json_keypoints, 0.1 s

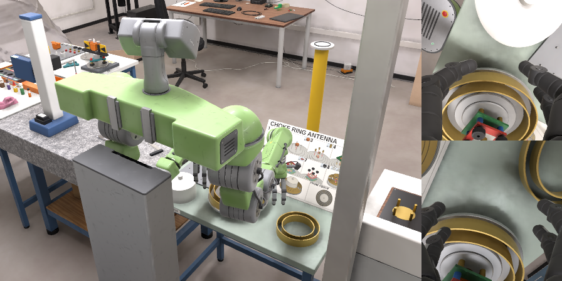R 600 -59 99, 1 0 -100, -79 -62 -1, 111, tips 18 -64 146, 18 64 147, -18 63 147, -18 -64 147. L 482 229 129, 0 -1 -100, 84 54 0, 50, tips 19 40 147, 18 -26 147, -18 -66 147, -18 66 147. Base. Camera -641 -668 1139, 69 52 -50, 59 -81 -2
{"right": {"points": [598.9, -59.4, 219.0, 651.4, -18.8, 99.4, 548.0, -99.9, 98.7], "thumb": [18.4, -63.9, 146.4], "index": [18.4, 63.5, 147.0], "middle": [-18.4, 63.5, 146.9], "ring": [-18.4, -64.4, 146.8]}, "left": {"points": [481.6, 229.7, 249.4, 511.3, 247.6, 129.3, 452.5, 210.0, 129.4], "thumb": [18.5, 40.0, 146.8], "index": [18.4, -25.8, 146.9], "middle": [-18.4, -65.8, 147.0], "ring": [-18.4, 65.7, 146.7]}, "base": [0.0, 0.0, 0.000]}

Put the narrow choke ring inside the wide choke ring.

{"right": {"points": [574.2, -112.6, 214.4, 626.0, -72.4, 94.3, 522.5, -153.6, 94.5], "thumb": [18.4, -63.1, 146.4], "index": [18.4, 63.8, 146.9], "middle": [-18.4, 63.8, 146.8], "ring": [-18.4, -64.2, 147.2]}, "left": {"points": [478.6, 277.9, 256.8, 507.8, 292.9, 136.6, 448.3, 262.5, 136.9], "thumb": [18.5, 37.0, 146.8], "index": [18.4, -25.9, 146.9], "middle": [-18.4, -66.1, 146.9], "ring": [-18.4, 66.1, 146.6]}, "base": [-0.1, -0.1, 0.000]}
